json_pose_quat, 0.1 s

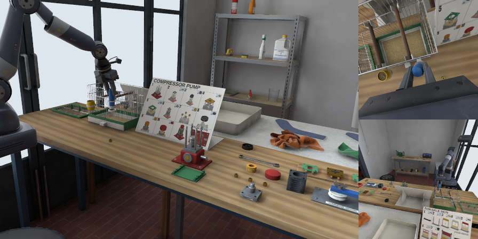R 512 -196 1025, 34 0 -94, 0 -100 0, 27. Base. Camera -559 -1224 1362, 82 48 -30, 52 -85 4
{"arm": {"position": [0.512, -0.196, 1.025], "rotation": [0.002, 0.985, 0.001, 0.173], "gripper": 0.027}, "base": [0.000, 0.000, 0.000]}

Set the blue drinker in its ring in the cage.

{"arm": {"position": [0.513, -0.195, 1.020], "gripper": 0.022}}
